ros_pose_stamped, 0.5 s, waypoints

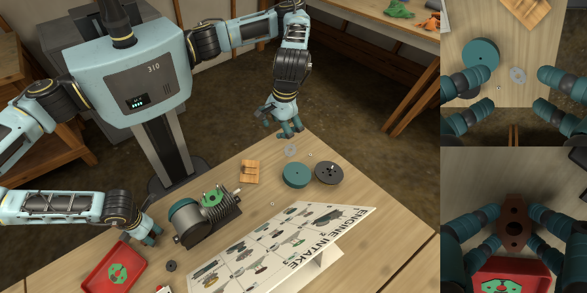R 388 -209 22, 0 0 -100, 86 51 0, 24, tips 19 -20 130, 19 21 130, -19 21 130, -19 -20 130. L 410 267 216, 0 0 -100, -100 0 0, 38, tips 19 27 112, 19 -27 112, -19 -27 111, -19 27 112. Base. Camera 706 -87 723, -54 28 -79, 54 84 -7
right_pose: {position: {x: 0.3880, y: -0.2092, z: 0.0215}, orientation: {x: 0.496, y: 0.868, z: 0.002, w: 0.000}}
right_gripper: {position: 0.0239}
right_thumb: {thumb_x: 0.0190, thumb_y: -0.0195, thumb_z: 0.1299}
right_index: {index_x: 0.0186, index_y: 0.0206, index_z: 0.1302}
right_middle: {middle_x: -0.0186, middle_y: 0.0210, middle_z: 0.1304}
right_ring: {ring_x: -0.0186, ring_y: -0.0202, ring_z: 0.1304}
left_pose: {position: {x: 0.4102, y: 0.2665, z: 0.2157}, orientation: {x: -0.706, y: 0.708, z: 0.001, w: 0.000}}
left_gripper: {position: 0.0382}
left_thumb: {thumb_x: 0.0186, thumb_y: 0.0272, thumb_z: 0.1116}
left_index: {index_x: 0.0186, index_y: -0.0272, index_z: 0.1118}
left_middle: {middle_x: -0.0186, middle_y: -0.0267, middle_z: 0.1115}
left_ring: {ring_x: -0.0186, ring_y: 0.0267, ring_z: 0.1115}
base: {forward: 0.0000, left: 0.0000, turn_left: 0.000}

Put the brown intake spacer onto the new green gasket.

right_pose: {position: {x: 0.3877, y: -0.2095, z: 0.0610}, orientation: {x: 0.499, y: 0.866, z: -0.001, w: -0.001}}
right_gripper: {position: 0.0093}
right_thumb: {thumb_x: 0.0186, thumb_y: -0.0063, thumb_z: 0.1251}
right_index: {index_x: 0.0186, index_y: -0.0020, index_z: 0.1209}
right_middle: {middle_x: -0.0186, middle_y: -0.0017, middle_z: 0.1211}
right_ring: {ring_x: -0.0186, ring_y: 0.0027, ring_z: 0.1209}
left_pose: {position: {x: 0.4102, y: 0.2666, z: 0.2157}, orientation: {x: -0.708, y: 0.706, z: 0.005, w: 0.000}}
left_gripper: {position: 0.0379}
left_thumb: {thumb_x: 0.0186, thumb_y: 0.0266, thumb_z: 0.1117}
left_index: {index_x: 0.0186, index_y: -0.0272, index_z: 0.1120}
left_middle: {middle_x: -0.0186, middle_y: -0.0267, middle_z: 0.1116}
left_ring: {ring_x: -0.0186, ring_y: 0.0267, ring_z: 0.1116}
base: {forward: 0.0001, left: 0.0000, turn_left: 0.000}
